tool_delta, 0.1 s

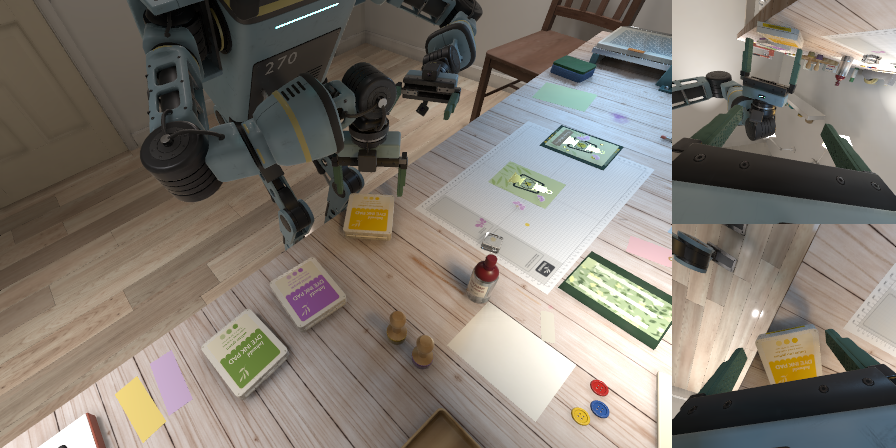R 25 491 534, -1 100 -1, 99 0 -15, 110. L 135 401 668, -41 0 -91, 91 -1 -41, 110. Camera 1285, -7 74 67, 100 9 0

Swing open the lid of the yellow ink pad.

R499502505500500501500
